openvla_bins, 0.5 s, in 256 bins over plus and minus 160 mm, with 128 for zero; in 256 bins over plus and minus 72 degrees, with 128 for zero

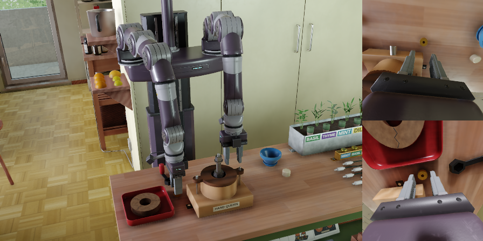R -18 251 1317, 5 91 41, -30 -38 88, 39. L 201 152 1365, 5 91 42, 98 -12 13, 39. Base. Camera 807, -5 -91 -41

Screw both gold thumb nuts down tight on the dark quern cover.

128 129 129 128 128 128 106 129 161 156 125 74 104 107 128 128 128
